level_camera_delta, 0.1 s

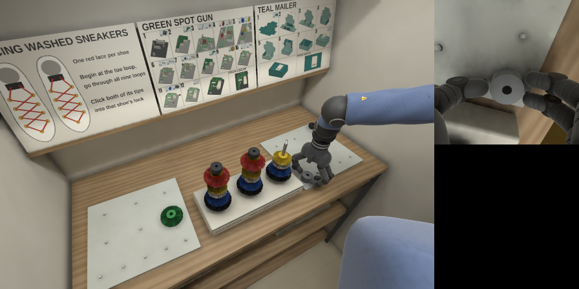R 359 717 563, 1 100 0, 66 -1 -75, 45, tips 0 -35 159, 15 32 160, -15 33 160. Base. Camera 1542, -2 68 73, 100 2 0

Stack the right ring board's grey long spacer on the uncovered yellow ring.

R500500500500500500492t500504500i500496500m500495500 B500500500
